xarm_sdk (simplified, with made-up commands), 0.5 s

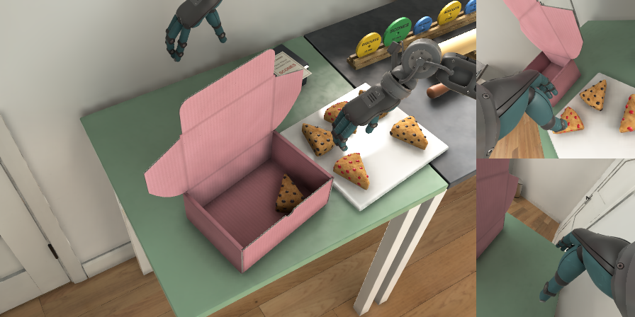R 585 -209 248, 0 0 -100, 100 0 0, 96, tips 15 -12 123, 21 106 124, 4 106 125, -13 107 122. L 365 100 134, 0 0 -100, -99 14 0, 60, tips 15 -9 124, 21 -85 125, 4 -84 125, -13 -86 121. Base. Camera 958 635 1009, -30 -54 -79, -87 49 -1
right.set_servo_cartesian([584.6, -209.4, 247.6, -179.9, 0.0, 90.0])
right.set_gripper_position(850)
right.move_thumb(14.9, -12.0, 123.1)
right.move_index(21.1, 105.7, 124.2)
right.move_middle(3.9, 106.3, 125.3)
right.move_ring(-12.6, 106.7, 121.6)
left.set_servo_cartesian([364.6, 99.7, 134.2, -180.0, 0.2, -97.8])
left.set_gripper_position(532)
left.move_thumb(15.1, -9.2, 124.2)
left.move_index(21.3, -84.5, 125.2)
left.move_middle(4.1, -84.1, 124.8)
left.move_ring(-12.8, -85.8, 121.1)
base.move(0.0, 0.0, 0.0)

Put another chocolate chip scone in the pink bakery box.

right.set_servo_cartesian([584.5, -209.4, 247.3, -180.0, 0.0, 90.0])
left.set_servo_cartesian([237.3, 99.3, 122.5, -180.3, 0.2, -89.2])
left.move_thumb(15.0, -8.7, 124.2)
left.move_index(21.3, -85.0, 125.2)
left.move_middle(4.2, -84.6, 124.8)
left.move_ring(-12.9, -85.6, 121.0)
